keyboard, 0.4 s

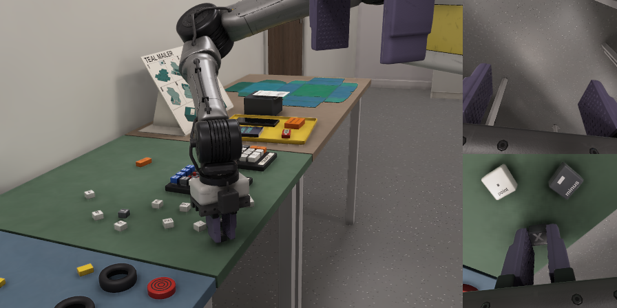R -33 426 787, -1 100 0, 91 1 42, 17. L 116 53 441, 0 100 0, -38 0 92, 94. Camera 1207, -1 33 94, 100 4 0

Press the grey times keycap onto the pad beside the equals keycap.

R> a1 r23 w3 x7
